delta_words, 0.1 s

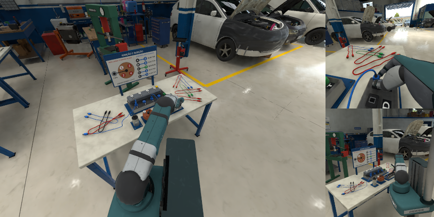R 137 756 864, -32 72 62, 89 1 45, 0, tips 17 36 125, 16 57 125, 7 45 63. Base. Head -85 45. Camera 1628, 0 70 71, 100 0 0

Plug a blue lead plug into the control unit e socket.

R right 1 down 15 near 1 tipnear 1t502531485i506470484m500500500 B500500500 E499500
